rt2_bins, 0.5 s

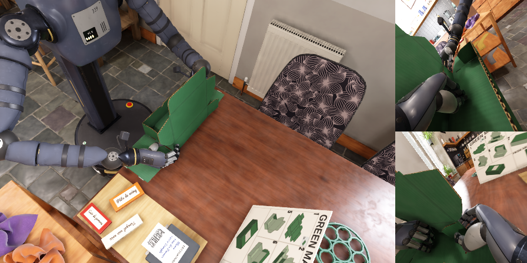R 555 -100 801, -2 93 -37, 100 2 1, 20, tips 16 33 122, 21 68 125, 4 69 125, -13 69 123, -28 67 109. L 507 46 766, 12 -18 -98, -19 96 -20, 0, tips 13 -47 122, 22 -48 125, 4 -49 124, -13 -51 121, -27 -53 109. Base. Camera 864 -444 1612, -28 47 -84, 81 59 6

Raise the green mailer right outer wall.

0 126 68 139 120 122 126 128 128 120 129 128 134 129 128 134 129 128 135 128 128 140 128 128 128 128 128 128 128 255 128 128 128 128 128 128 128 128 128 128 128 128 128 128 128 128 128 128
